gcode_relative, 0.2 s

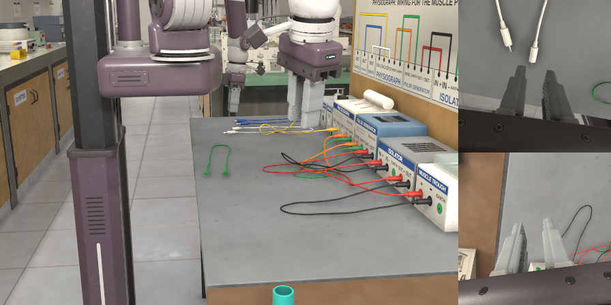R 244 -473 1047, -1 19 -98, -41 90 18, 24. L 229 489 873, -10 -1 -99, 6 -100 0, 24. Base. Camera 56 -1256 1217, 9 96 -28, 100 -9 -1

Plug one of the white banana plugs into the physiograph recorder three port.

T2 G91 G1 X-0.2 Y0.0 Z-8.2
